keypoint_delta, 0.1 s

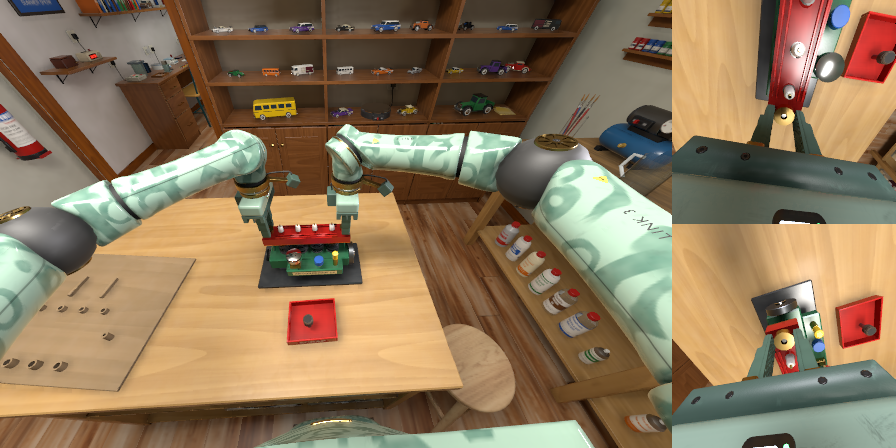R 25 421 404, 0 100 0, -1 0 -100, 27. L -177 421 394, 0 100 0, 0 0 -100, 27. Base. Camera 591, 0 72 70, 100 0 0

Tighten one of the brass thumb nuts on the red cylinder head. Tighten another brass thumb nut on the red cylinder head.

R497500501509499470491499528 L499501500491499528509499470 B500500500
